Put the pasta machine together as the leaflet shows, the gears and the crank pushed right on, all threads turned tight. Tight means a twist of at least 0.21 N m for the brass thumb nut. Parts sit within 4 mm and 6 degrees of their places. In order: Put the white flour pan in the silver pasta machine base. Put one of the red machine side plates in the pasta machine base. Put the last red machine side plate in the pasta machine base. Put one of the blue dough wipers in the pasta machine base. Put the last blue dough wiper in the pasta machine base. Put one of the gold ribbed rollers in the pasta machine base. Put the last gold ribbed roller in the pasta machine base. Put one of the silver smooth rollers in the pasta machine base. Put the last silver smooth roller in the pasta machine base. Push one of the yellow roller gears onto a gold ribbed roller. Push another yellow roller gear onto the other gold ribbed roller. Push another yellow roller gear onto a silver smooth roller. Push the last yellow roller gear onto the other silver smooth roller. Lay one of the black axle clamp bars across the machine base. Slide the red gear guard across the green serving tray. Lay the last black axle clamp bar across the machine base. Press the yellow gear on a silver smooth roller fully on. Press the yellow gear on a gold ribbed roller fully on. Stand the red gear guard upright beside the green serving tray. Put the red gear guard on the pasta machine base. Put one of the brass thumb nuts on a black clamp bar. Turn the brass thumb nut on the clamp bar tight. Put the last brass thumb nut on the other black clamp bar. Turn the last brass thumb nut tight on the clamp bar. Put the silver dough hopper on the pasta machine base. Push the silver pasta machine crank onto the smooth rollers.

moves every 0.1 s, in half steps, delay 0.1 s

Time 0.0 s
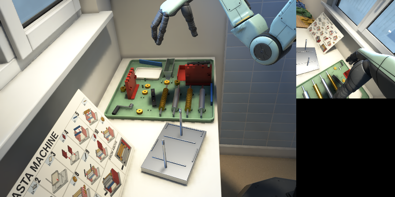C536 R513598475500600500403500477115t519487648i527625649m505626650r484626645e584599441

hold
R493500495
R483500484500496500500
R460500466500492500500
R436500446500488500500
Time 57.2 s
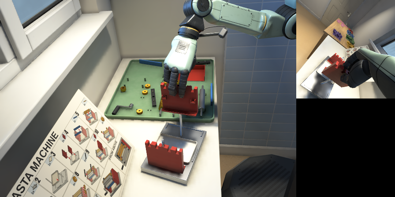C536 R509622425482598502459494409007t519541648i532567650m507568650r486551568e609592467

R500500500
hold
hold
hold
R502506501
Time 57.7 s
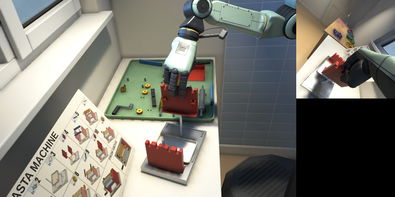C536 R509623425482598502459494409007t519541648i532567650m507568650r486551568e609592467

R502518501
R500536500
R500552500
R503564499
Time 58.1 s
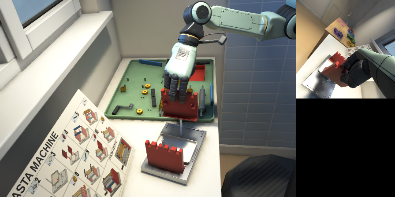C536 R509631425482598502459495409007t519541648i532567650m507568650r486551568e611592468

R503568499
R500566500499500502500
R500558500
R500540500499502502500
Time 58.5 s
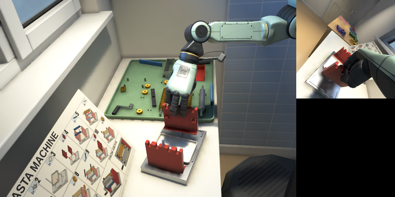C536 R509645425482598502459494409008t519541648i532567650m507568650r486551568e613592468

R500522500
R500508500
R500502500
hold
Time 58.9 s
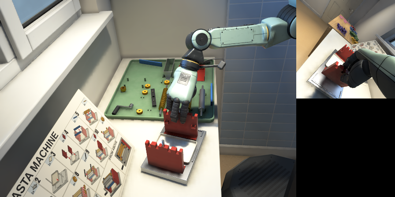C536 R509650425481598502458494409008t519541648i532567650m507568650r486551568e613592468

hold
hold
R502498501500502500500
R502500501499506502500t504533486i495480491
R502502501499506502500
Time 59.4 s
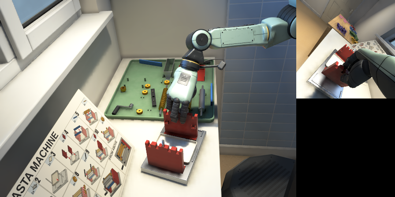C536 R509650425481598502456493410007t519541648i532567650m507568650r486551568e614592468

R504504502
R502504501500502500500
R502506501
R502508501t505533486i493480491
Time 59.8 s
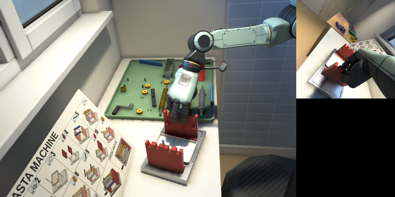C536 R510651425480598503455493411007t518540648i534565649m507568650r486551568e615592468

hold
R500498500500500500500
Rt507534486i490481490
hold
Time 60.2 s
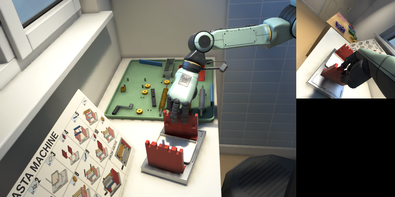C536 R509651425480598503454493411007t517539648i536563649m507568649r486551568e615592468

hold
Rt509535486
hold
R501498503
R501498503501500498500
R502496501t510535486i491480490
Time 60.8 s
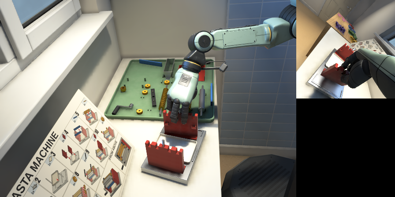C536 R510651425480598503454493411007t517540648i535564649m507568649r486551568e615592468

hold
hold
hold
hold
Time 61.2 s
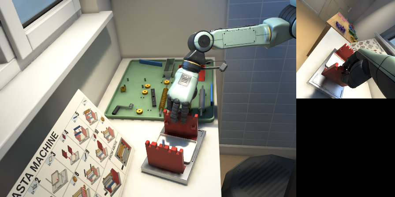C536 R510651425481598503454494411008t518540648i532565649m507568649r486551568e615592468

Rt510535485i494480490
hold
hold
hold
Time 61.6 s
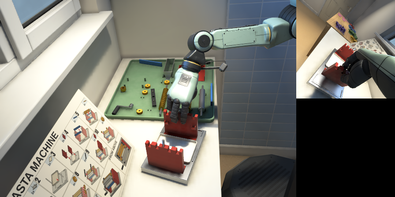C536 R510651425481598503454494411008t518540648i533565649m507568649r486551568e615592468

R500498500500506500500
R501500498500510500500
R503504499
R500504500500502500500
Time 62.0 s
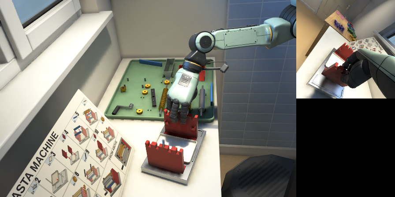C536 R510651425481598504451494413008t518540648i533565649m507568649r486551568e615592468

R500502500t511536485i493479490
hold
hold
Rt510536485i490478489
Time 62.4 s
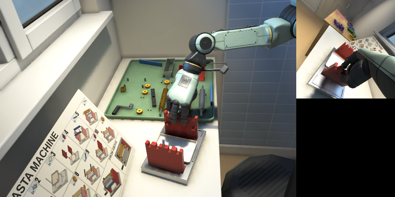C536 R509652425481598504450494414007t519539649i536564649m507568649r486551568e615592468

R502500501t506522493i492487494m500490496
R502500501t501504499i499498499m500498499
Rt500499500i503499500m500501500
Ri502500500
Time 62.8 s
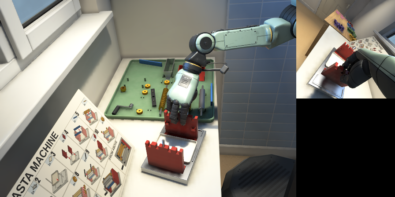C536 R509652425481598504450494413010t519538649i534566650m507568650r486551568e615592468

Rt501500500i501500500m500501500
Rt501500500i501501499
R502498501t501496500i501503499m500504500
R502492501t500494499i501511499m500508499r500498505
R500480500t500496500i498511500m501507500r500499506
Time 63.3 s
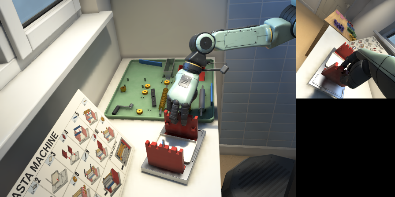C536 R510652425481598504450494414014t520536649i537568649m507571650r486551568e616592468

R500460500t500501500i496507501m501503500r500499506
R497440501500502500500t500505500i494498501m501497501r500499508
R495426507500506500500t501508499i496498500m500498500
R488426519498514499500t500502500i498499500m500500501
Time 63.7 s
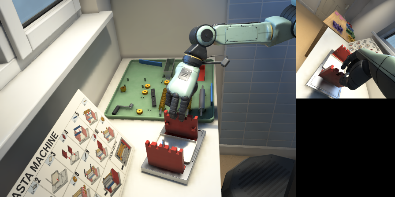C536 R510643425481598504450494414023t520534649i533577650m508576650r486549575e616592468

R477444534498528499500t500501500i499499500m500499500
R469464548496540498500t501511497i499493499m500493498r500500498
R464482556496548500500t500501500i500499500m500498499r500499500
R462490562497552503500t500506499i500498499m500497499r500500499
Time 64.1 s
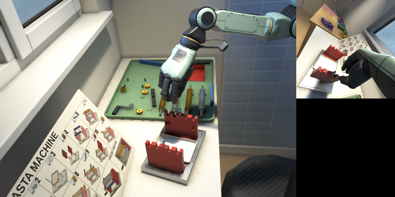C536 R505630432483598506433492426015t520540648i530573650m508573650r486549579e615592468

R462492567497552501500t499495502i501502501m500503501r500500501
R463492569496552500500r500500501
R465494570495554502500i500501501
R466496572497554501500
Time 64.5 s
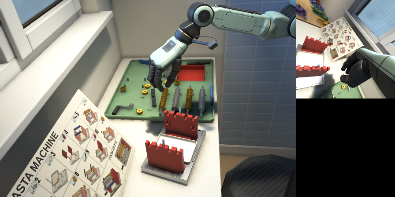C536 R497628447485599508410490458013t520541648i531573650m508573649r486548579e614592469

R467494575497552501500t500499500
R469492576497552501500
R471492577497554501500
R472494579497554501500
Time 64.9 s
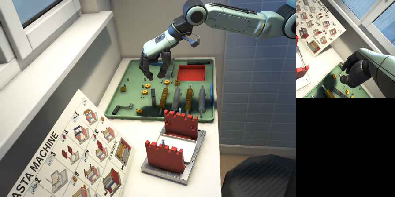C536 R490627463488599510401489498015t519539649i531573650m508573650r486548580e610592469

R473494582497552501500
R474494584497552501500
R476492585497554501500
R480494587496554500500
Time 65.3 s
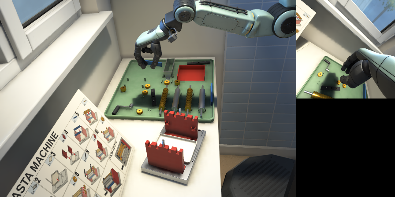C536 R484625481492599510408489538016t519539649i530573650m508573650r486548580e602590469

R482494590496552500500
R485494593498552499500
R487494594498554499500
R491494596496554500500
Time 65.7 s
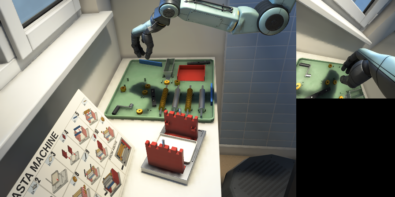C536 R480623501495600508431490571016t519539649i530573650m508574650r486548580e591587472

R495494597496552500500
R498494599496552498500
R502492600496552498500
R506492602498554499500
